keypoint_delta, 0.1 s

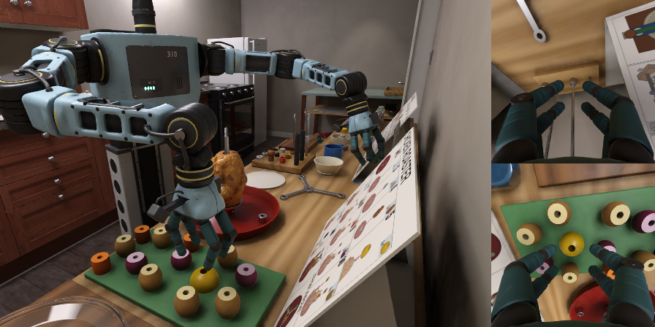R -82 315 425, 0 100 2, -82 -1 57, 45, tips 19 -31 131, 19 31 131, -19 32 131, -19 -31 131. L 364 276 794, 28 91 -29, 72 1 70, 25, tips 18 21 131, 19 -21 131, -19 -21 131, -19 21 131. Base. Camera 1197, -1 34 94, 100 2 0

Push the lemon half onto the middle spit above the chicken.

R501503499495501498503501494t500499500i500500500m500500500r500500500 L500500500503500503496500497t500500500i500500500m500500500r500500500 B500500500
